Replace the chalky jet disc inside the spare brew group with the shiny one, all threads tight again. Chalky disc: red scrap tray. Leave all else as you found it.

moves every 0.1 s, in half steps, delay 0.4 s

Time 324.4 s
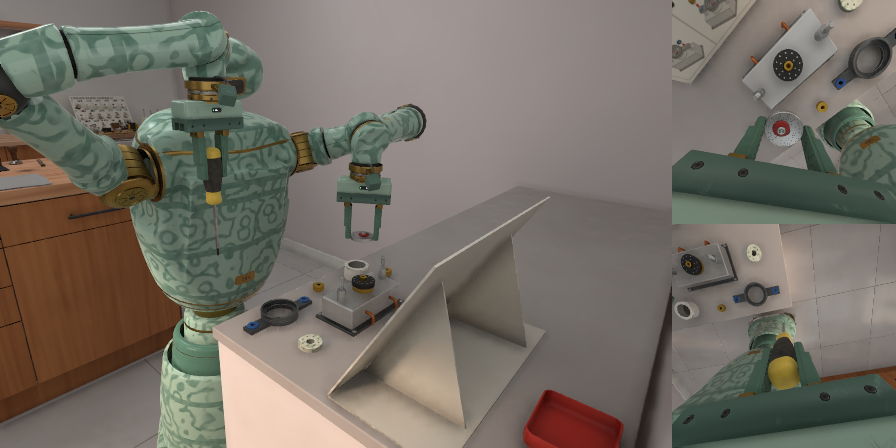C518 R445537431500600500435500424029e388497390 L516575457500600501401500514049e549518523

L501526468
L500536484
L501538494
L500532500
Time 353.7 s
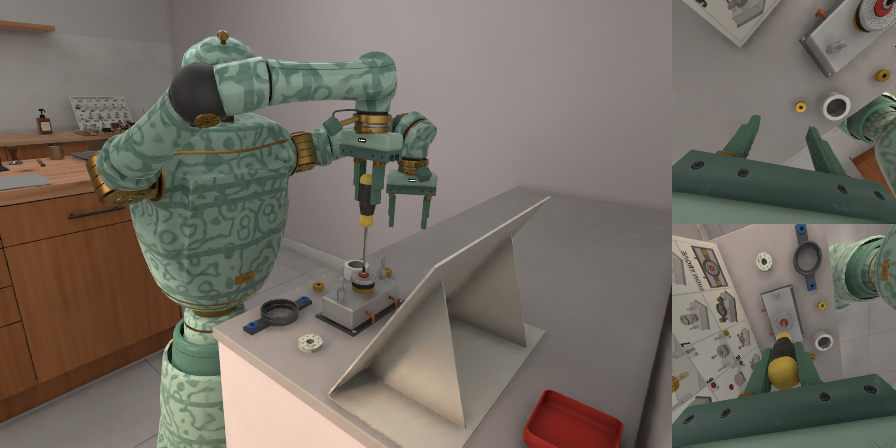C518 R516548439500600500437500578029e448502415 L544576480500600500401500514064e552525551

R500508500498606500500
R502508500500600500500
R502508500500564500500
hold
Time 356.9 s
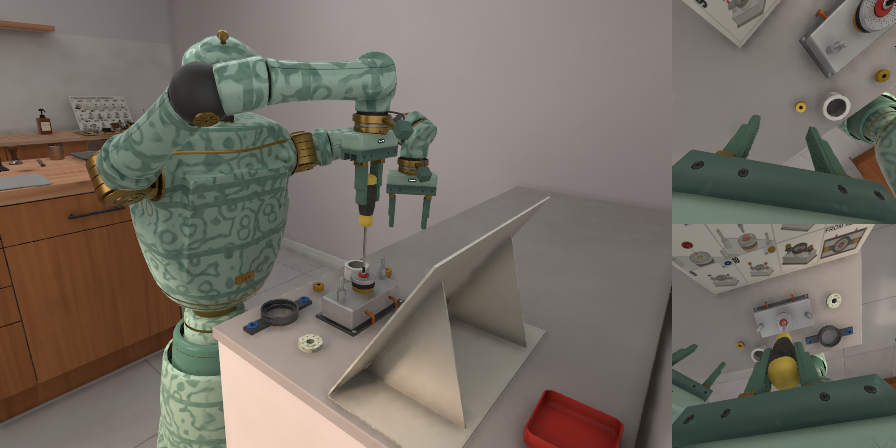C518 R516548439500600500430500429029e448501416 L544576480500600500401500514064e552525551

R500506500498606500500
R500506500498604500500
R500506500500604500500e503512492
R500506500500606500500
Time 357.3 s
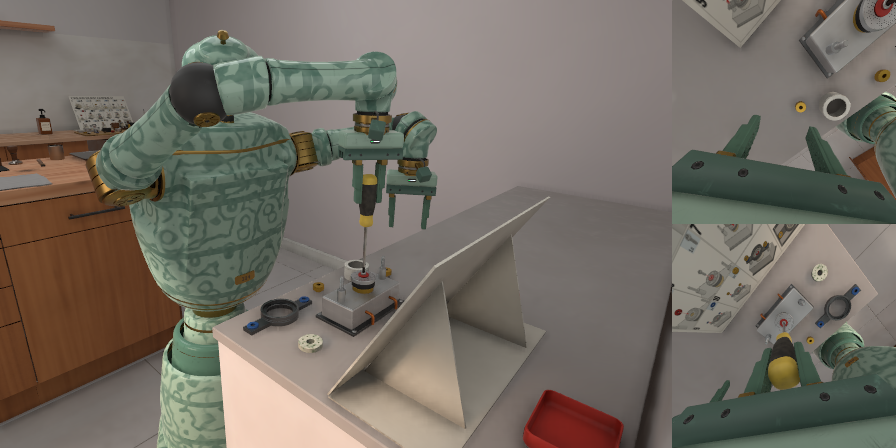C518 R516548439500600500401500487029e448501416 L544576480500600500401500514064e552525551

R500506500498608500500
R500506500498606500500
R500506500498600500500
R500506500500564500500
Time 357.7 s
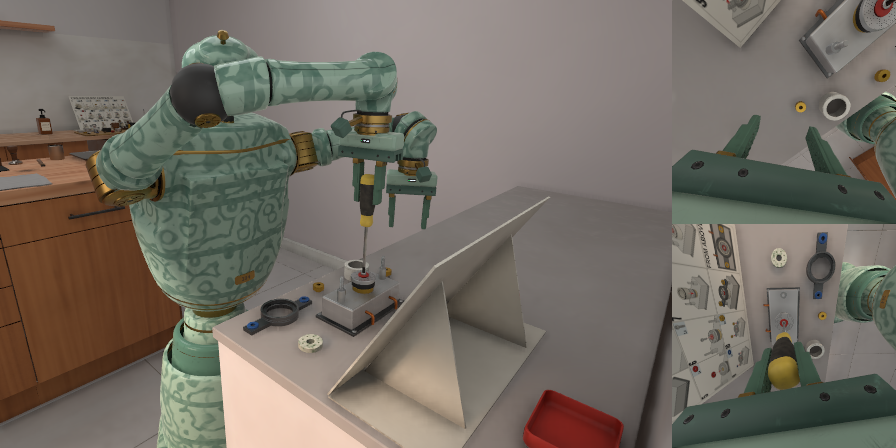C518 R516548439500600500419500559029e448502415 L544576480500600500401500514064e552525551

hold
hold
hold
R500506500498528500500
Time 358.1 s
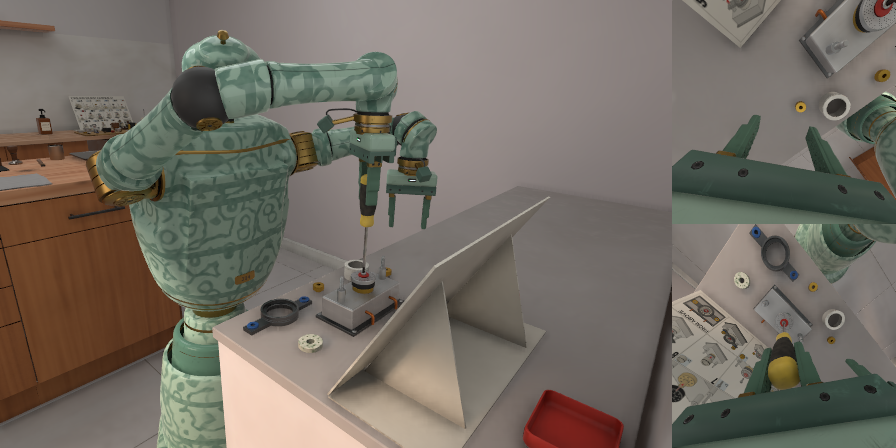C518 R516548439500600500482500598029e448502415 L544576480500600500401500514064e552525551

R500506500498554500500
R500506500498566500500
R500506500498566500500
R500506500498566500500
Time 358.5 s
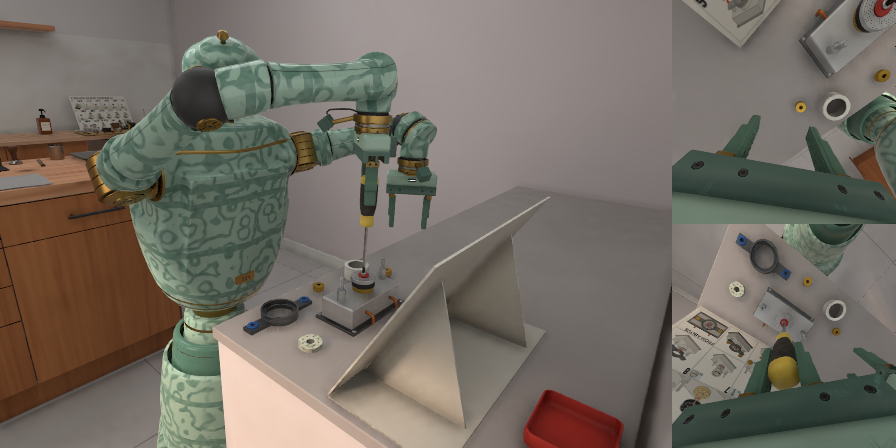C518 R516548439500600500492500600029e448503415 L544576480500600500401500514064e552525551

R500506500498566500500
R500506500498566500500
R500506498500566500500
R500506498500566500500
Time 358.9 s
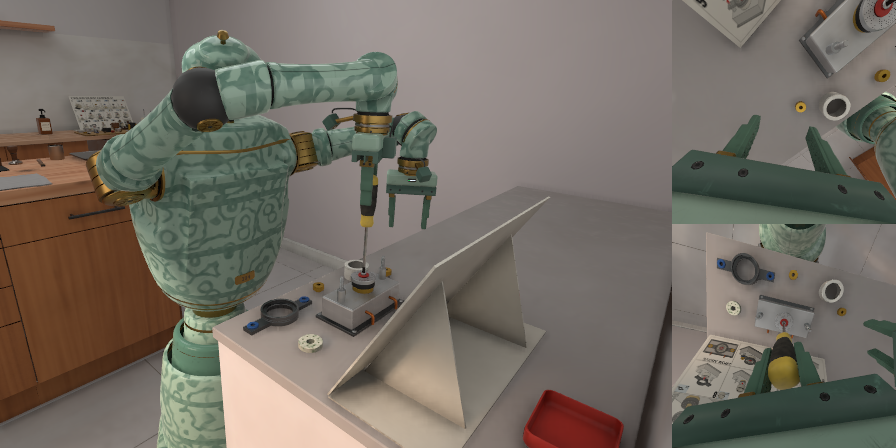C518 R516548439500600500533500594029e449503415 L544576480500600500401500514064e552525551

R500506500498568500500
R500506500498568500500
R500506500498564500500
R500506498498548500500
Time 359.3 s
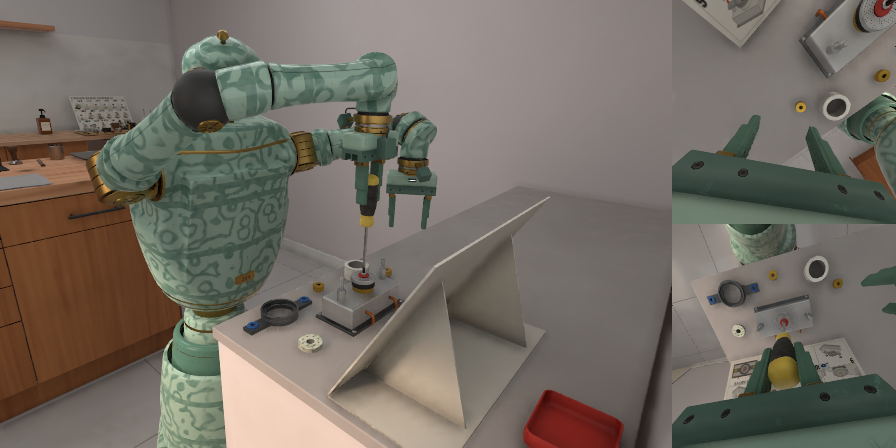C518 R516548439500600500573500569029e449503415 L544576480500600500401500514064e552525551

R500506500498534500500
R500506500500526500500
R500506498500524500500
R500506498500524500500
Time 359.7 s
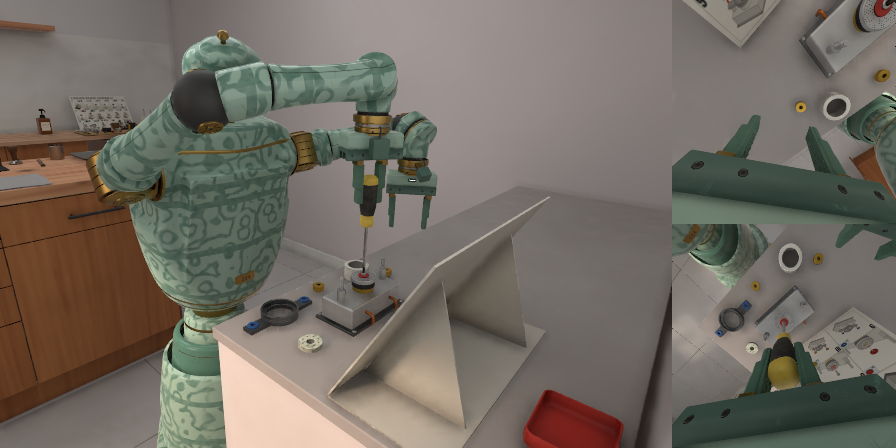C518 R516548439500600500596500528029e449503414 L544576480500600500401500514064e552525551

R500506500498522500500
R500506500498516500500
hold
hold
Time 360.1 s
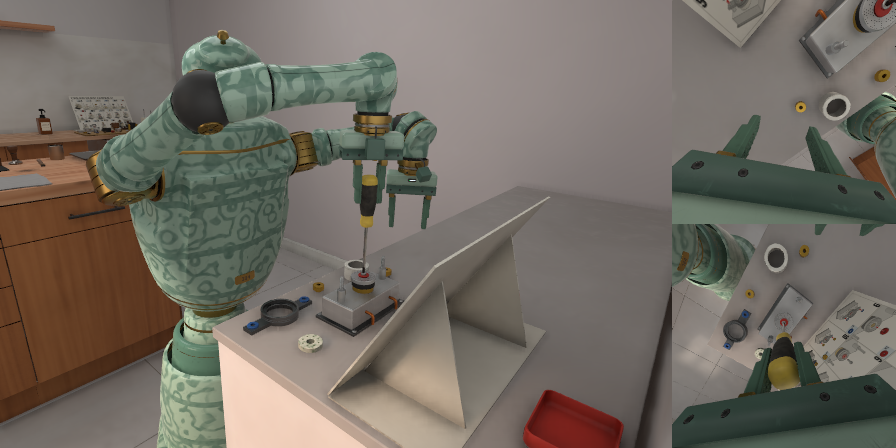C518 R516548439500600500600500509029e449504414 L544576480500600500401500514064e552525551

R500488498
R502470500500500500500 L502498500498502500496
R515448504501494492500 L512488495490510501500
R530444513504482481500 L523474490480522504500
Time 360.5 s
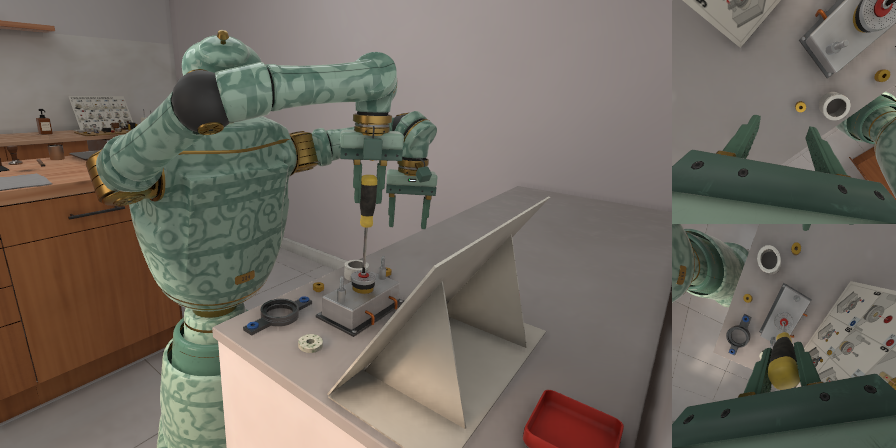C518 R516548439500600500600500499029e449504414 L544576480500600500401500514064e552525551

R562482520507464467500 L540460480469534507500
R593518524507450453500 L555450470456544507500
R608532529506444443500 L563442465450548503500
R606530531502444439500 L563438467447548498500
